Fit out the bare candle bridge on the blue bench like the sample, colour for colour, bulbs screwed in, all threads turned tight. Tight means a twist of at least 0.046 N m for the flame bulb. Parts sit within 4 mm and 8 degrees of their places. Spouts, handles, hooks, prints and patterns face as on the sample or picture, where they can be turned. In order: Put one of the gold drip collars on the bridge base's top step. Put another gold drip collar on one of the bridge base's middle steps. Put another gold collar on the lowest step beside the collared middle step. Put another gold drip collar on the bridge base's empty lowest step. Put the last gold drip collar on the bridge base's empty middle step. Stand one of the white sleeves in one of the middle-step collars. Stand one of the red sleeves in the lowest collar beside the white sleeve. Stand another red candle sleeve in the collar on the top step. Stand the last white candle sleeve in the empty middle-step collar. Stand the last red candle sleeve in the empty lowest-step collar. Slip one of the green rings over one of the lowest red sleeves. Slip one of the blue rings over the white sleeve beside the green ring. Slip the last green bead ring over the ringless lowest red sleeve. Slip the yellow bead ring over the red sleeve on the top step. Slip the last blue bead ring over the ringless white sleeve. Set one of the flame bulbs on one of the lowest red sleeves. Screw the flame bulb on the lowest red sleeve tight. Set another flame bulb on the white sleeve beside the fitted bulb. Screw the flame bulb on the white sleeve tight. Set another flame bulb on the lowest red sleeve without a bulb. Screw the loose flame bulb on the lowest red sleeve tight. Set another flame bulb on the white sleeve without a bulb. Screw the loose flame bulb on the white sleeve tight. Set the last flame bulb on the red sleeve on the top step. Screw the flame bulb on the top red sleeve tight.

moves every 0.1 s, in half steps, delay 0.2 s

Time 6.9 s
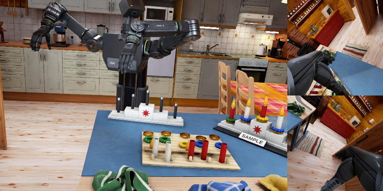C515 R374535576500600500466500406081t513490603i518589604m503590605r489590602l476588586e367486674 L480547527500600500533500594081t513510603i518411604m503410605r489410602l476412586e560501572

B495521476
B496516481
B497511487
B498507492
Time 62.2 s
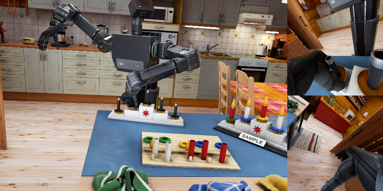C515 R378535586500600500457500410081t513490603i518589604m503590605r489590602l476588586e379486683 L490602564526594523567500425029t514491604i512436605m505463556r492465550l482466545e558534556

Lt500490499r499499498
Lm500500498l500499499
hold
Lt500493500i501507499
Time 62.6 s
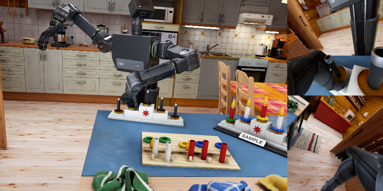C515 R378535586500600500457500410081t513490603i518589604m503590605r489590602l476588586e379486683 L490602564526594523567500425028t514490605i512436605m505463554r491464548l481466544e558535556

L502498501t500498500i500503500
L502494501t500501500i500499500m500500501l500501501
L502482501500496500500t500501500
L502464501500490500500t500502500i500498500
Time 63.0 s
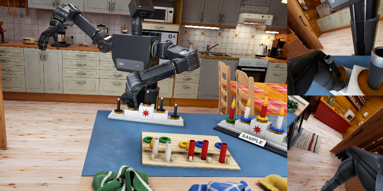C515 R378535586500600500457500410081t513490603i518589604m503590605r489590602l476588586e379486683 L490602564526594523567500425029t514491605i512436605m505463553r491464548l481465543e558535556

L502438501500480500500t500502500i500498500
L503418495500468500500t500505500i500493500m500500501r500500501e541462516
L510412469500454500500i500492500m500501504r500500503l500500502e552462522
L519420435500442500500t499502500m500501506r500502505l501501504e555468525
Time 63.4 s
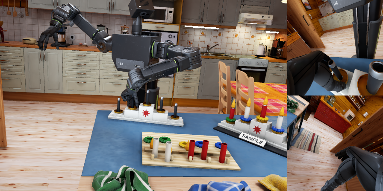C515 R378535586500600500457500410081t513490603i518589604m503590605r489590602l476588586e379486683 L490594564524594525573500431034t513494605i512432605m505463554r491464548l481466544e562531557

L529442402500430500500m500501506r500501503l501501504e556484526
Re499498497 L537466379499422502500t499499500m500500504r500500503e550492525
L540486369500412500500r500500502l501501502e547496526
L541498367500408500500m500500501l500500501
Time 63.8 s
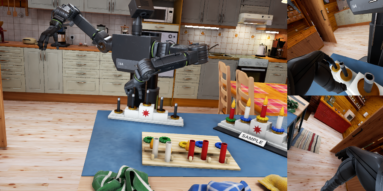C515 R378535586500600500457500410081t513490603i518589604m503590605r489590602l476588586e379486683 L493584554516594531589500455039t513496605i512426605m505464560r491465552l482467548e568528560

L539502373500404500500m500500501l500500501
L538504380497402501500r500500501l500500501
L537506386497402501500
L535508389497402501500e526496519
